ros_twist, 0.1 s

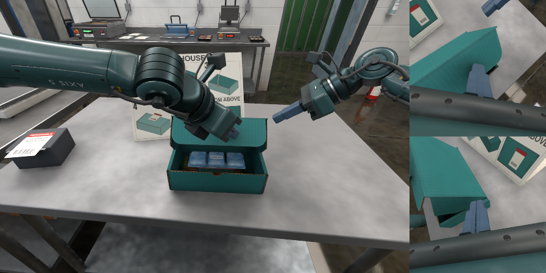R 563 -152 166, 20 70 -68, 96 -28 -1, 0. L 457 -25 183, 46 -54 -70, -76 -65 0, 0. Base. Head 5 36. Camera 117 7 412, 81 7 -58, 8 -100 0

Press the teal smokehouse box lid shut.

right_twist: {linear: {x: 0.046, y: 0.142, z: -0.041}, angular: {x: -0.06, y: 0.00, z: 0.23}}
right_gripper: {position: 0.000}
left_twist: {linear: {x: 0.000, y: 0.000, z: 0.000}, angular: {x: 0.00, y: 0.00, z: 0.00}}
left_gripper: {position: 0.000}
cmd_vel: {linear: {x: 0.000, y: 0.000}, angular: {z: 0.00}}
head: {pan: 0.00, tilt: 0.00}
